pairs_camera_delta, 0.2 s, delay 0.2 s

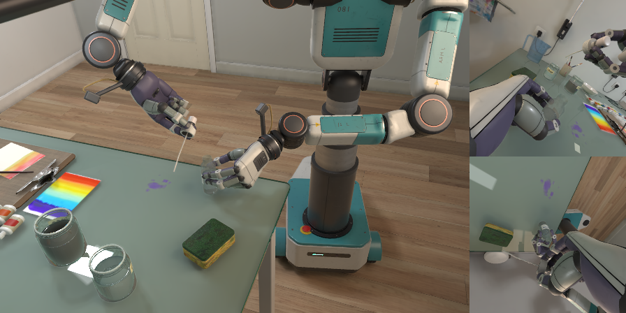R -99 -58 806, 81 52 -28, 11 33 94, 19, tips 15 26 122, 24 63 123, 6 58 122, -7 29 65, -17 31 57. L -56 38 916, -92 25 31, 11 -60 79, 30, tips 16 -21 122, 24 -65 123, 6 -66 123, -8 -28 65, -17 -31 57. Camera 637, -5 -80 -60

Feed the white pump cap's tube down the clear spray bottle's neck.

R: position x=+6 y=-8 z=+5 rotation rx=+10.6 ry=+13.8 rz=-2.4 grip=-14 thumb thumb_x=+3 thumb_y=+25 thumb_z=-9 index index_x=-2 index_y=-14 index_z=-4 middle middle_x=+0 middle_y=-11 middle_z=-5 ring ring_x=+0 ring_y=+0 ring_z=-1 little little_x=+0 little_y=+0 little_z=+1 | L: position x=+0 y=+1 z=+1 rotation rx=+0.1 ry=+0.0 rz=-0.1 grip=-14 thumb thumb_x=+0 thumb_y=-28 thumb_z=-9 index index_x=-2 index_y=+12 index_z=-3 middle middle_x=-1 middle_y=+13 middle_z=-5 ring ring_x=+0 ring_y=-1 ring_z=-2 little little_x=+1 little_y=+0 little_z=+1
